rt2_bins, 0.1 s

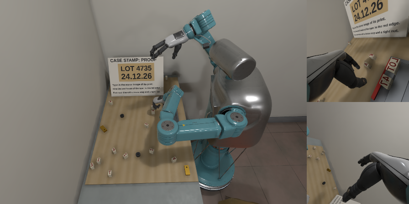R 444 66 523, 44 -12 -89, 76 58 30, 96, tips 15 -12 123, 21 106 124, 4 106 125. L 469 22 101, 0 0 -100, -98 19 0, 22, tips 15 -21 124, 15 -72 125, 7 -44 74. Base. Camera 356 746 925, 14 -68 -72, -98 -19 -1

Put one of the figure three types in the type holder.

0 128 128 128 128 128 128 0 128 128 128 128 128 128 128 128 128 141 145 127 129 128 113 197 128 128 128 128 128 128 128 128 128 128 128 128
